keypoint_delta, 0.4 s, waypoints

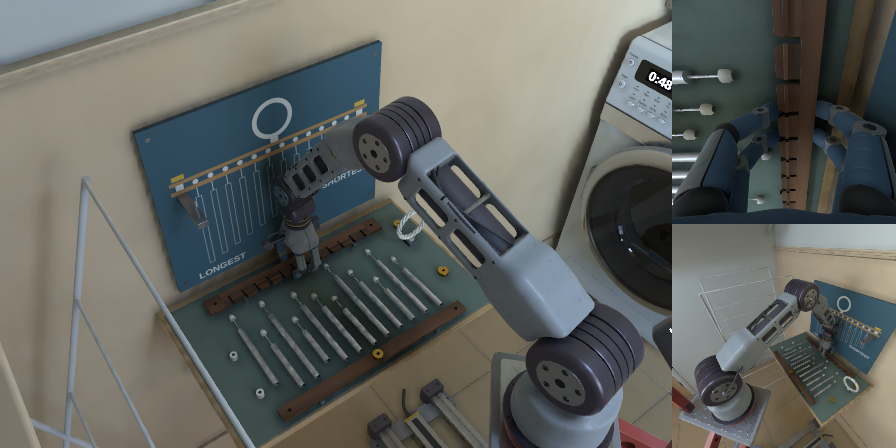R -92 1149 996, 0 100 1, -56 -1 83, 35, tips 18 -11 147, 18 40 146, -18 40 147, -18 -11 147. Base. Camera 1165, -1 71 70, 100 1 0

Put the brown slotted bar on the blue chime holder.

R505467493491500513507500489t500504499i500493499m500493500r500506497 B500500500
